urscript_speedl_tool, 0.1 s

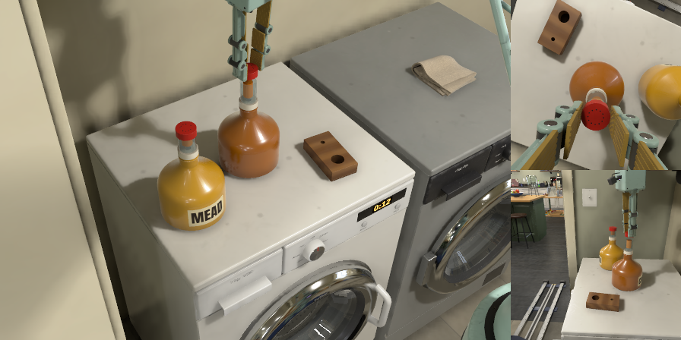R -13 744 1101, -6 100 5, -67 0 -75, 41. Camera 1020, 0 69 72, 100 0 0

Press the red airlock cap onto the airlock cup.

speedl(in_tool([0.000, 0.000, 0.000, 0.00, 0.00, 0.00]), a=5)
rq_move(253)
